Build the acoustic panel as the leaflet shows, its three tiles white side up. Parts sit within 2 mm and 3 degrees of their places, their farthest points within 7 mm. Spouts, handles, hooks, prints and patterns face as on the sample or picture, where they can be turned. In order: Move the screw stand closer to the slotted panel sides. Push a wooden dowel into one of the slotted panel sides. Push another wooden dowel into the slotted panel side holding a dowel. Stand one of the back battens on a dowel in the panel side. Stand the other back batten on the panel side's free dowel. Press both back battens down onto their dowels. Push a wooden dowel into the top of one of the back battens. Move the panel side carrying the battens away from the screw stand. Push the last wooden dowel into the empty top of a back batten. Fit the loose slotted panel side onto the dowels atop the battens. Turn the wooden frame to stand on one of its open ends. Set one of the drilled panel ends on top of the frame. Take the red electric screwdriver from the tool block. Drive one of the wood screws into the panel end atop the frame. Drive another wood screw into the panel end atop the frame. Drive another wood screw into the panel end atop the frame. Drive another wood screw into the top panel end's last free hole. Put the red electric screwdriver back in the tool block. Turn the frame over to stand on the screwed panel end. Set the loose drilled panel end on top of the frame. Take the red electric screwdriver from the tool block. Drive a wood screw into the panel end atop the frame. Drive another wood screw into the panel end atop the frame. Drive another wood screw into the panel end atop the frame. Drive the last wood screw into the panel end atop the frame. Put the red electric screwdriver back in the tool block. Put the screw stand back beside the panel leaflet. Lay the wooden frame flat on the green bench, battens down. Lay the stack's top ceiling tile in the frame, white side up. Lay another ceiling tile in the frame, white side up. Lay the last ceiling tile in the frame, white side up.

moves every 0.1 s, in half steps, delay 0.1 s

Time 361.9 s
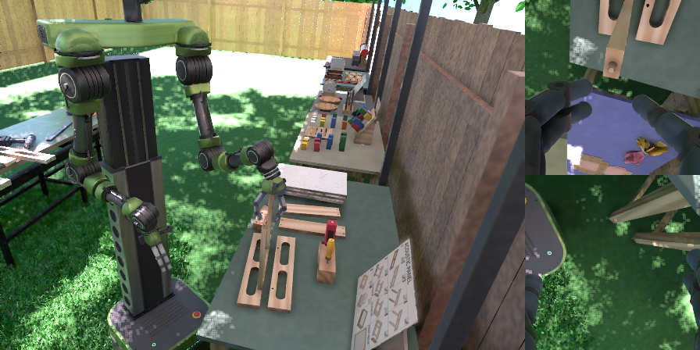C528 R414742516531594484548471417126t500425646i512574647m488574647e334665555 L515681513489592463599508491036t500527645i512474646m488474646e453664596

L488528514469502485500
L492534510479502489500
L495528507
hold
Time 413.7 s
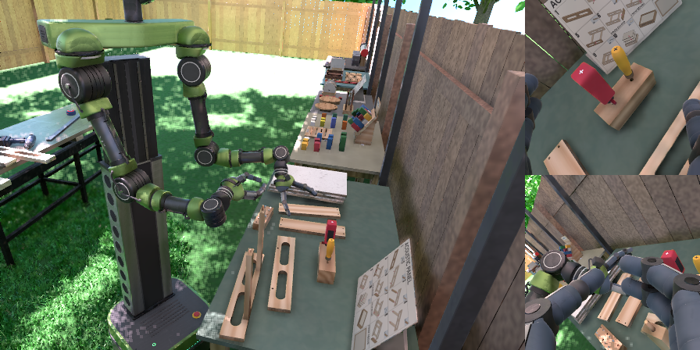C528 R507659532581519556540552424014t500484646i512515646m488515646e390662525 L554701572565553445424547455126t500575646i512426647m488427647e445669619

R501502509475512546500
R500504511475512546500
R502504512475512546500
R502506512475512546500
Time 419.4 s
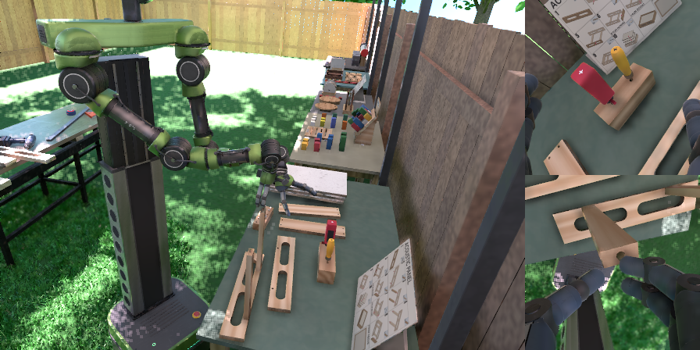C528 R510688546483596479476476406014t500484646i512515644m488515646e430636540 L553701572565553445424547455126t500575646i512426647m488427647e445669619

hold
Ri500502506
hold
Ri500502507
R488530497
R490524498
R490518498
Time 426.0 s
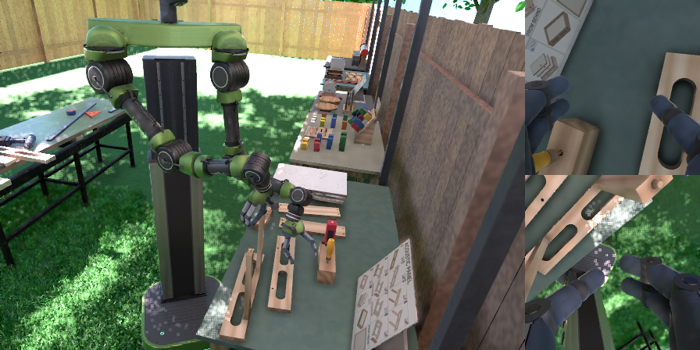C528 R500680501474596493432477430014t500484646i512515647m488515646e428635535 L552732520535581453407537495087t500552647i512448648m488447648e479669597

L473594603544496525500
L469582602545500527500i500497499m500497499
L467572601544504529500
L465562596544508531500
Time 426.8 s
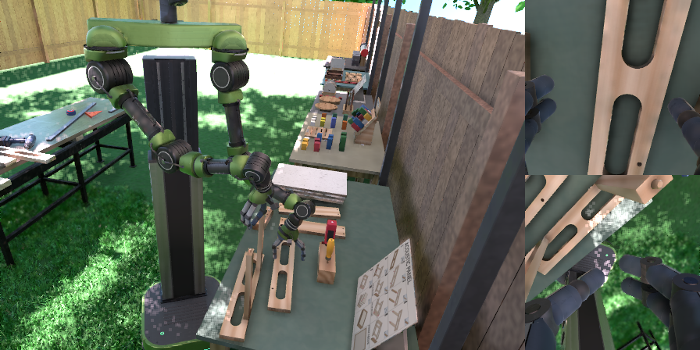C528 R500680501474596493432477430014t500484646i512515647m488515646e428635535 L541756550505600495401505510104t500561646i512440647m488440647e486668593

L482548534517506516500
L489536517
hold
hold
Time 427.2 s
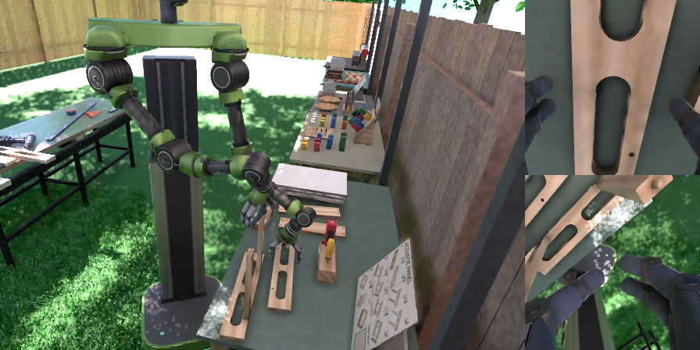C528 R500680501474596493432477430014t500484646i512515647m488515646e428635535 L540762553500600500401500513104t500561646i512440647m488440647e491667591

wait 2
L499498502
L499502502
L499516502
L498530504499500497500
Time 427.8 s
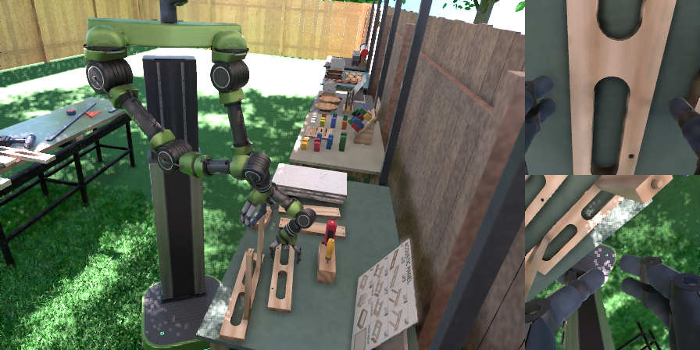C528 R500680501474596493432477430014t500484646i512515647m488515646e428635535 L540762553500600500401500513104t500561646i512440647m488440647e492667590

L498542504
L497544503
L497532501
hold
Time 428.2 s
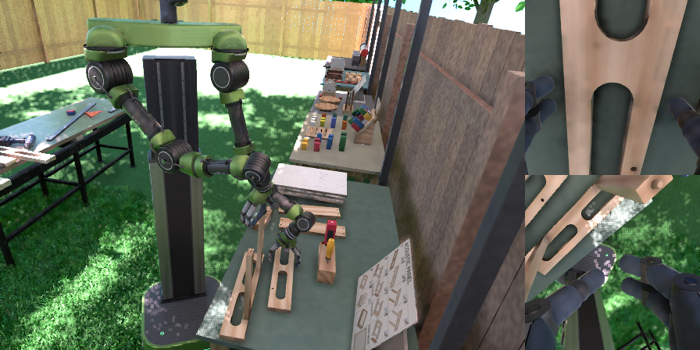C528 R500680501474596493432477430014t500484646i512515647m488515646e428635535 L540768553500600500401500513104t500561646i512440647m488440647e495666588

L497506501
hold
hold
hold
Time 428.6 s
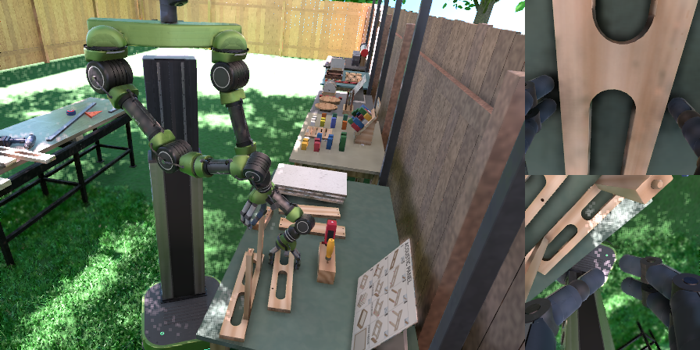C528 R500680501474596493432477430014t500484646i512515647m488515646e428635535 L540770553501600500401501513104t500561646i512440647m488440647e495665588

Lt500496500i500504500m500504500
Lt500489500i500512500m500512500
Lt500489500i500512500m500512500
Lt500496500i500503500m500503500
Lt500481499i500514500m500514500
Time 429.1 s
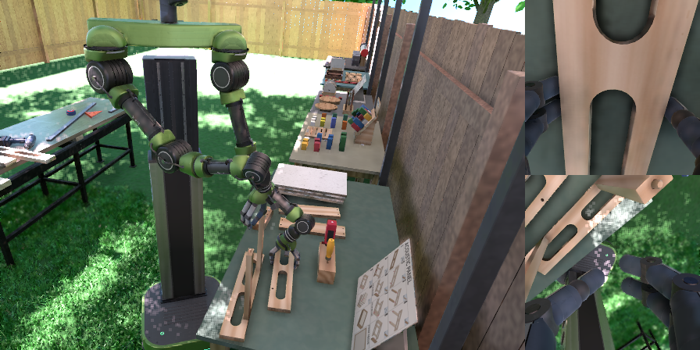C528 R500680501474596493432477430014t500484646i512515647m488515646e428635535 L540770553501600500401501513087t500553646i512449647m488449647e495665588

Lt500462494i500528498m500528498
Lt500450487i500539494m500539494
Lt500454488i500538494m500538494
Lt500457489
Lt500462492i500534495m500533495
Lt500466494i500530497m500530497
Lt500469495i500528497m500528497
Lt500471497i500527498m500526498
Rt500496500i500504500m500504501 L497494501t500472497i500525498m500525498
R495498502501502498500t500488500i500513500m500512501 L497478501t500473497m500524498
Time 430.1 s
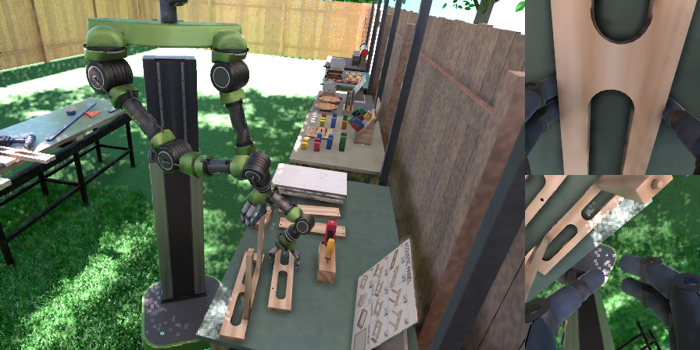C528 R500680501474596493432477430014t500484646i512515647m488515646e428635535 L540770553501600500401501513083t500549645i512450647m488450647e495665588

R495498502502504494500t500480500i500520500m500520500 L497458501
R493498501503508493500t500475500i500526500m500525500 L501438492498498499500t500472497m500525498
R491496501505510489500t500473500i500527500m500528500 L504426480495494496500
R487496501505514487500t500473499i500528499m500528499 L514414456489486491500
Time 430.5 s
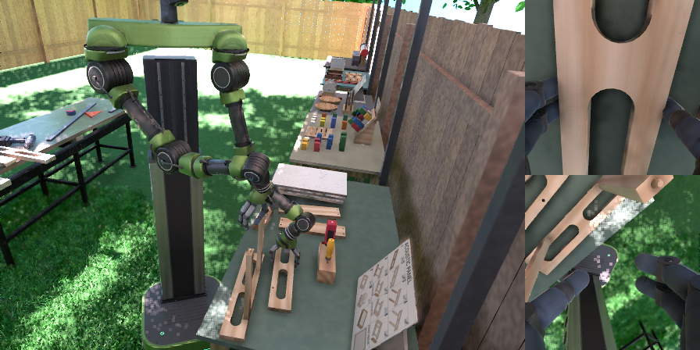C528 R500680501476597495430479432058t500462646i512537647m488537647e427637535 L540765552501600499401501512083t500550645i512450647m488450647e491667590

R483494499508516486500i500519499m500519499 L519406432484480487500
R478494500509516484500 L526400411478474485500
R473492497509518482500 L527398399476472484500
R468492498510518480500t500499500 L525396393475470483500
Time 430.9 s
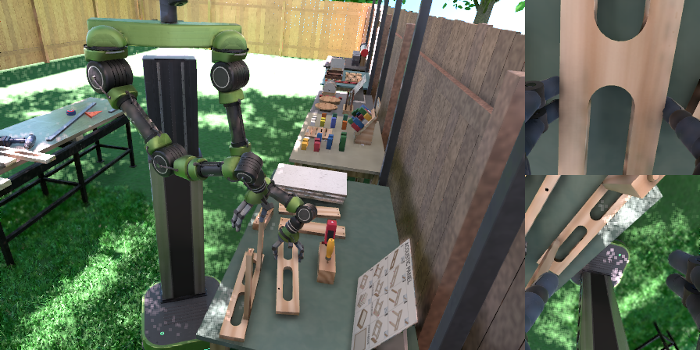C528 R498679500483599500424487437102t500440645i512559647m488559647e422641535 L544751542508599493400508502083t500550645i512450647m488450646e487668592

R464490498508520480500 L522396390476470486500
R460488498508520482500 L517396390476470486500
R455488499509520482500 L513394389477470488500
R451488497509518482500 L507394388476470490500
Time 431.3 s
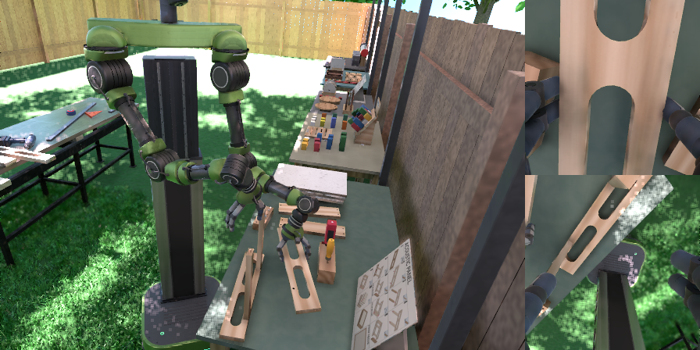C528 R494678500494600506417498445104t500439645i512560646m488559646e414648536 L548737525518597483402515485083t500550645i512450647m488450646e487667590

R449486498510518480500 L505392389477470493500
R447486498510518480500 L497392391478472495500
R444486499510520480500 L490390392479474498500
R442486498509520482500 L483388395480474501500
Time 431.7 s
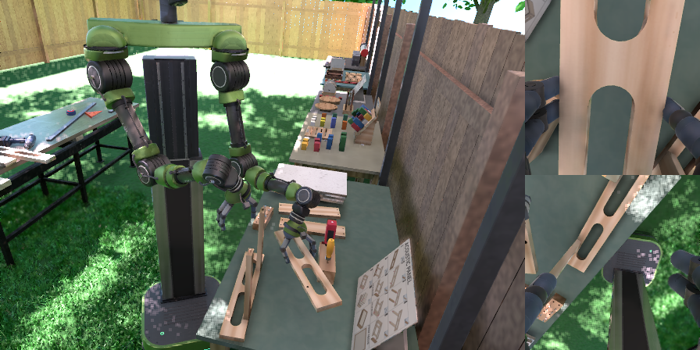C528 R487676499504599511412509453104t500439645i512560646m488559646e405654537 L549721508525594476407516468083t500550645i512450647m488450646e488667586

R442484498509520482500 L475388397481476503500
R440484499509518482500 L466386399484478508500
R439484496509518482500 L458386403486480514500
R436484497508520482500 L444386410488482519500
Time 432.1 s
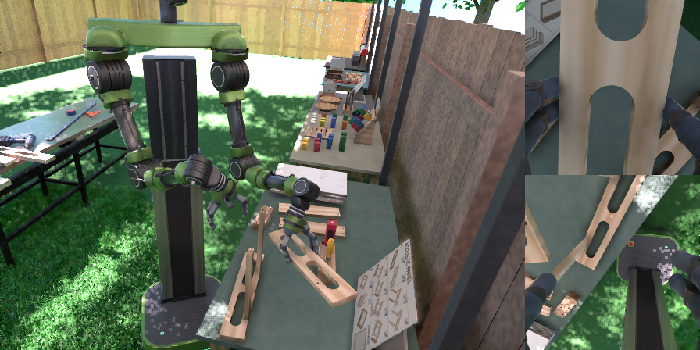C528 R479674499515598515409520463104t500439645i512560646m488559646e397659540 L546705492526592472411511455083t500550645i512450647m488450646e491665580

R436484497510520480500 L433386416490484524500
R436484497510520480500 L420390426493488532500
R436484497510518480500 L409394437496492537500
R434484497509518482500 L400400448497498544500
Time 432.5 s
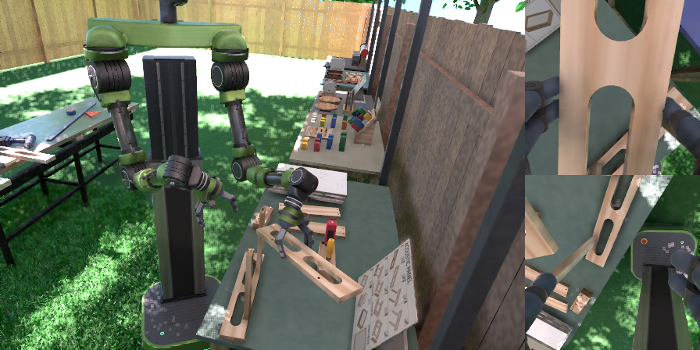C528 R470672498527595518409531474104t500439645i512560646m488559646e388663544 L536688479516594469415498448083t500550645i512450647m488450646e493662572

R434484499508518482500 L393408460500502548500
R434482499509520482500 L390418474501506550500
R434484499509520482500 L389428485503508551500
R434484499509520482500 L392438494503510551500
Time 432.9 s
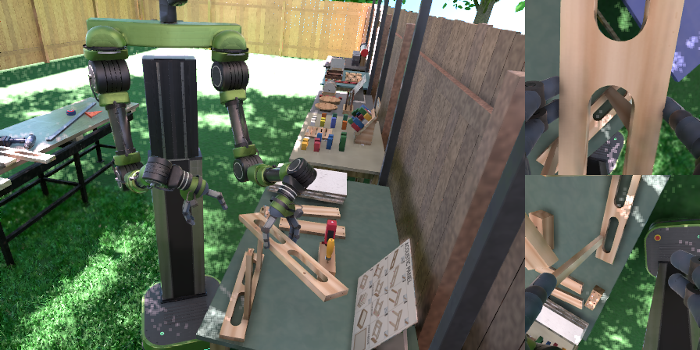C528 R461669497537591519410540484104t500439645i512560646m488559646e380666549 L520675473493595470418477448083t500550645i512450647m488450646e495659566

R434484497508520482500 L393446501505512552500
R434484497508520480500 L397456509505512552500
R434484497510518480500 L397460514505514550500
R435484499510518480500 L400466517505514550500
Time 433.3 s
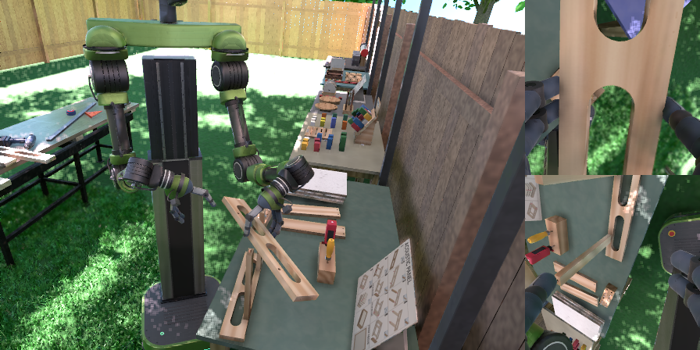C528 R451667497548586519413550496104t500439645i512560646m488559646e373668555 L503668473466590473424457451083t500550645i512450647m488450646e494659565

R435484499509518482500 L401470520505514550500
R436484497509520482500 L404476523505514552500
R436484497509520482500 L404478528505514552500
R438484498509520482500 L405480530505514552500
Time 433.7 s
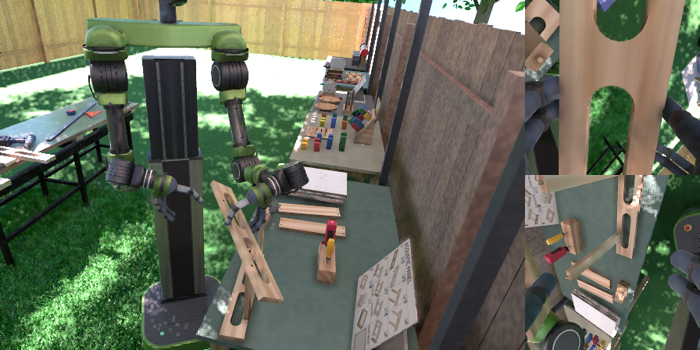C528 R442664496558579518419558507104t500439645i512560646m488559646e369669561 L488664475442579479434440455083t500550645i512450647m488450646e492660566

R438486498509518482500 L407482531505514550500
R438486498508518482500 L408486534505516550500
R438486498508518480500 L410490534505514550500
R440486499508520480500 L411492537505514552500
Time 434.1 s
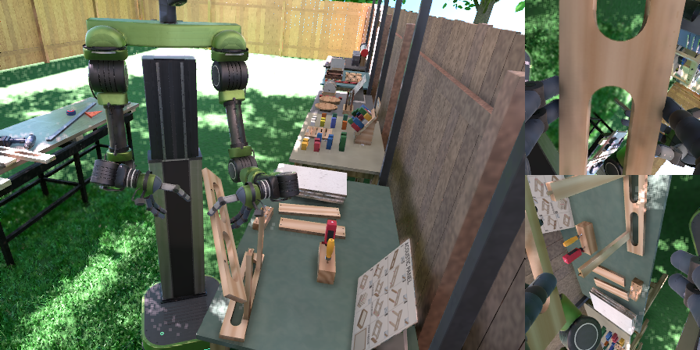C528 R433662495567573515426565518104t500439645i512560646m488559646e366669567 L473661480422561487449426457083t500550645i512450647m488450646e487662570

R442486500510520480500 L413494538505514552500
R442486500509520482500 L413496538505514552500
R444488499509518482500 L415496538505512552500
R444488499509518482500 L415498538505512550500
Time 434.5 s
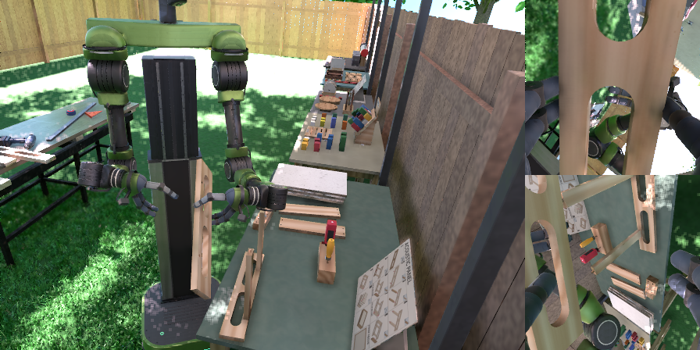C528 R425660494575565511435571528104t500439645i512560646m488559646e365670574 L460660485408539494467415458083t500549645i512450647m488450646e483665575

R446488499509518482500 L417500539505512550500
R446488499509520482500 L419502540505512550500
R449488498508520482500 L420502541507510552500
R451490499508520482500 L422504542507510552500
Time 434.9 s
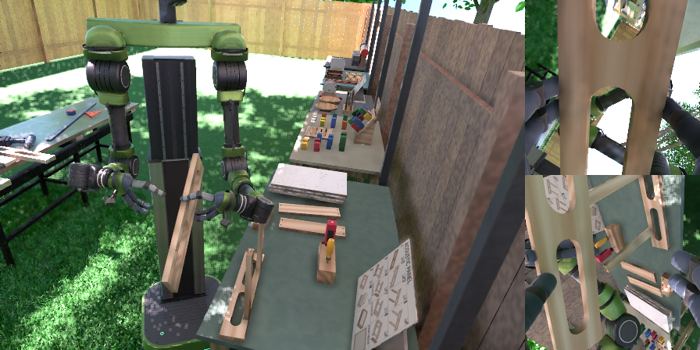C528 R417658494582557506445575538104t500439645i512560646m488559646e366669579 L447659491401514501487411457083t500549645i512450647m488450646e478667581

R455492499508518482500 L424504542507508552500
R460494498509518482500 L429506542507508552500
R466494499509516484500 L434506540507506551500
R474496500508514486500 L442506535508504549500
